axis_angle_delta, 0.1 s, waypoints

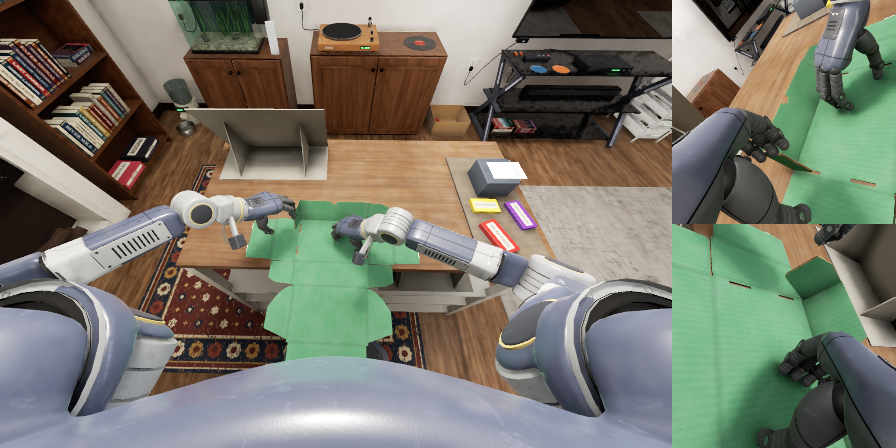R 386 -34 837, 0 0 -100, 61 79 0, 60, tips 15 9 124, 21 84 125, 4 84 125, -13 85 122, -28 87 109. L 410 159 927, 10 -16 -98, -61 77 -19, 60, tips 15 -9 124, 21 -84 125, 4 -85 126, -12 -85 122, -27 -84 111. Base. Head 0 60. Camera 71 0 1484, 51 0 -86, 0 -100 0

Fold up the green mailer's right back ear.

right position: -0.1 -0.2 -0.9; rotation: -0.57 0.76 -0.32 0.8; gripper: 6.4; thumb: 0.3 -0.1 0.1; index: 0.0 0.0 0.0; middle: -0.1 0.6 0.2; ring: 0.0 -0.1 0.0; little: 0.0 0.1 0.0
left position: -5.0 2.0 -2.0; rotation: -0.52 -0.23 -0.82 16.4; gripper: 5.9; thumb: 0.0 -0.1 0.0; index: 0.0 0.0 0.0; middle: 0.0 0.0 0.0; ring: 0.0 0.0 0.0; little: -0.1 -0.3 -0.2
base: 0.0 0.0 0.0
head: 0.2 -0.1
